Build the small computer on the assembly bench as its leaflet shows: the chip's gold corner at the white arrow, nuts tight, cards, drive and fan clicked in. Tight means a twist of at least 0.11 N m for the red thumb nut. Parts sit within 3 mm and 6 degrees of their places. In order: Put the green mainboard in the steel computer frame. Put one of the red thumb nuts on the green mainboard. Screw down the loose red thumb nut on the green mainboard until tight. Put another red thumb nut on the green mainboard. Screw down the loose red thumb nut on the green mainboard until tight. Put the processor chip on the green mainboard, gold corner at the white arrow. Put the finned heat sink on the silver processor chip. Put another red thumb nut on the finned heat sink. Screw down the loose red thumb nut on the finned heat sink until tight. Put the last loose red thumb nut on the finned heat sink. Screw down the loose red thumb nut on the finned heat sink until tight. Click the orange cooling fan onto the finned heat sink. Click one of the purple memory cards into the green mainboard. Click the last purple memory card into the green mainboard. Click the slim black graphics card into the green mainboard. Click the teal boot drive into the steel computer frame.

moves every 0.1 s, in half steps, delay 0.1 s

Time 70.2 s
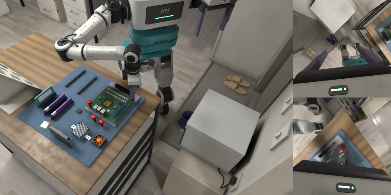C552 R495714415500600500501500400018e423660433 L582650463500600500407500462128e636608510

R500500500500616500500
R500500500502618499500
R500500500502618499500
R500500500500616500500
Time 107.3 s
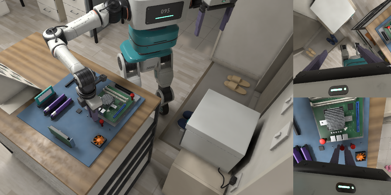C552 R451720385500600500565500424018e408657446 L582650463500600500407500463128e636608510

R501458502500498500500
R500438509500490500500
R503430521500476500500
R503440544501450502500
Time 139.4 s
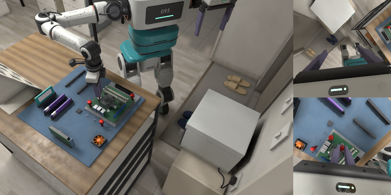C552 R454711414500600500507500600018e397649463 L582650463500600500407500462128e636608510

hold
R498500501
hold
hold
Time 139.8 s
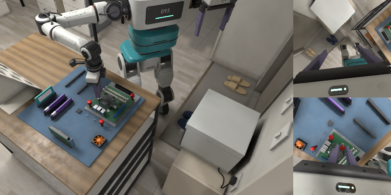C552 R454711414500600500507500600028e397649462 L582650463500600500407500462128e636608510

hold
R500478500
R500458496500496500504
R504462477500474500500
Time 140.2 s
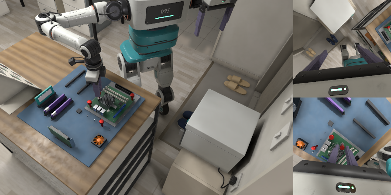C552 R454708414500600500507500600028e397649462 L582650463500600500407500463128e636608510

R508480457500452500500e531566453
R510496444500440500500e535550451
R512504443500436500500e536526453
R512506443498436501500e531514460
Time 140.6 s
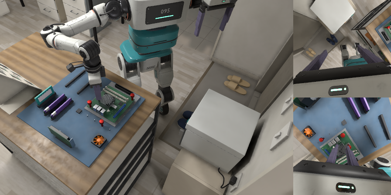C552 R456704404501600500470500596032e403660454 L582651463500600500407500462128e636608510

R511506441498438501500e530508463
R511506441498438501500e532500462
R512504443498436501500e531498465
R510504444497436499500e528492468
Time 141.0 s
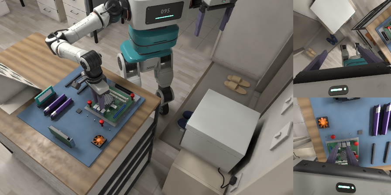C552 R459706392500600501429499571032e410662445 L582650463500600500407500462128e636608510

R510508444497438499500e529496470
R509518450498444501500
R507528459498456501500
R504534477497476499500
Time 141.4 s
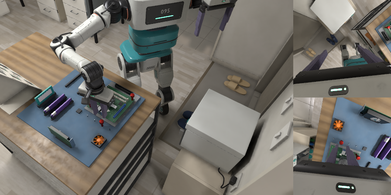C552 R461709380500600501406499534032e417662438 L582650463500600500407500462128e636608510

R501532493497492499500
R500518500
hold
R500500500
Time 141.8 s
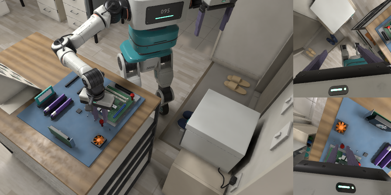C552 R461714378500600500404500527032e418664438 L582650463500600500407500463128e636608510

hold
hold
R500512500
R498524501
R498528501
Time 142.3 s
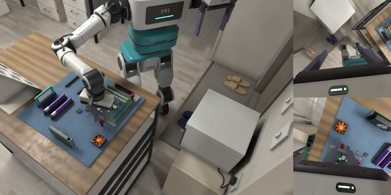C552 R461715378500600500404500527032e418664438 L582650463500600500407500463128e636608510

R500524500
R500514500
hold
R500500500
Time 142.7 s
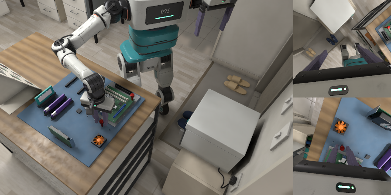C552 R461720379500600500404500527032e418665439 L582650463500600500407500462128e636608510

R500500500500502500468
hold
hold
hold
hold
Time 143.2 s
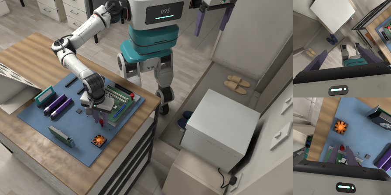C552 R461720379500600500404500528031e418665439 L582650463500600500407500462128e636608510

hold
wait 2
R500476500
R501452502500494500500
R504444507500468500500
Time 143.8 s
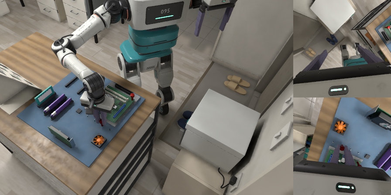C552 R461718379500600500404500528018e418665438 L582650463500600500407500462128e636608510

R507450512500440500500
R510462518500420500500
R511476519500408500500
R512486518501402502500
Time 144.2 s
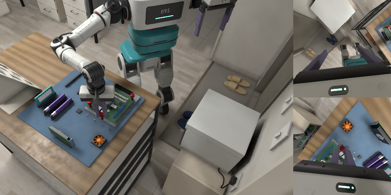C552 R462708380500600499400500496018e418662438 L582650463500600500407500462128e636608510

R513488520503402501500
R513490520502402499500
R511492519500402500500
R511492519500402500500
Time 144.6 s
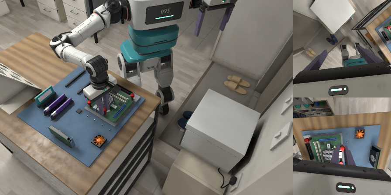C552 R465704385500600500436500423018e417660438 L582650463500600500407500462128e636608510

R511492519502400499500
R512492521502400499500
R512494521500402500500e491482505
R511494519500402500500e491480505
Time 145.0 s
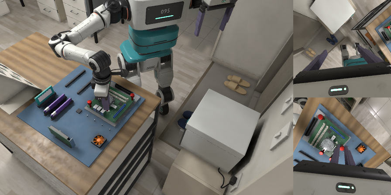C552 R467702390500600500506500400018e416660439 L582650463500600500407500463128e636608510

R512492518500402500500
R513494520500400500500
R512492521500400500500
R511494519500402500500
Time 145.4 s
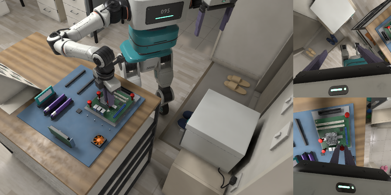C552 R470701394500600500573500432018e415657439 L582650463500600500407500462128e636608510

R511494519500402500500
R512498521501400502500
R511502519501404502500
R510518515500420500500
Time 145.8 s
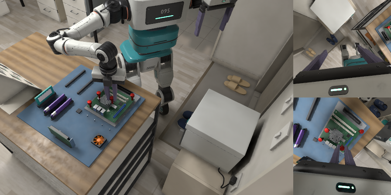C552 R472700398500600500600500491018e415657440 L582650463500600500407500463128e636608510

R507532512500440500500
R504536507500468500500
R501530502
R500518500
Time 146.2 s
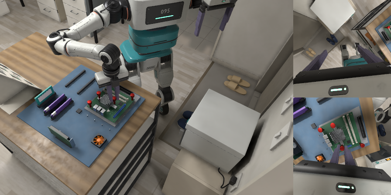C552 R474705401500600500590500544018e414658441 L582650463500600500407500463128e636608510

R500506500500500500500
hold
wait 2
R500502500
R500504500
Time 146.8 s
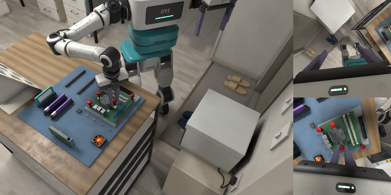C552 R474708401500600500589500545018e413659441 L582650463500600500407500462128e636608510

R500508500
R500510500
R500510500
R500508500
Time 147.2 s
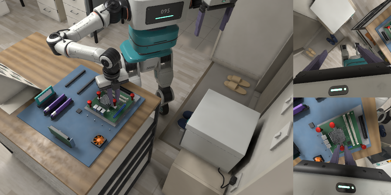C552 R474709401500600500589500545018e413659441 L582650463500600500407500462128e636608510

R500506500
hold
hold
R500500500502546499500
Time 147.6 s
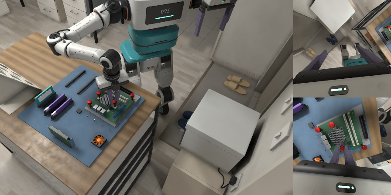C552 R474711401500600500589500545018e413659442 L582650463500600500407500462128e636608510

R500500500502592499500
R500500500500608500500e496494502
R500500500499610498500
R500500500500610500500
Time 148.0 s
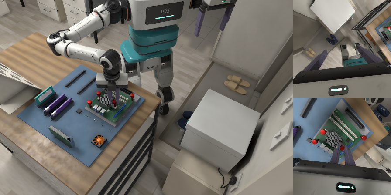C552 R474711401500600500600500492018e413659442 L582650463500600500407500462128e636608510

R498500501500610500500
R498500501500610500500
R498500501500608500500
R498500501500608500500
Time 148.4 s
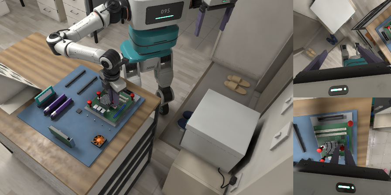C552 R474711401500600500560500420018e413659442 L582650463500600500407500462128e636608510

R498500501502610499500
R498500501502610499500
R498500501500610500500
R498500501501610502500
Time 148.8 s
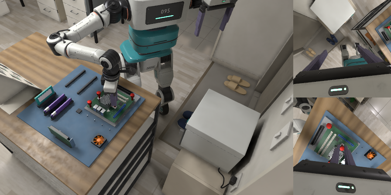C552 R474711401501600500492500400018e413660442 L582650463500600500407500462128e636608510

R498500501503610501500
R498500501502610499500
R498500501500610500500e500496500
R499500503503610501500
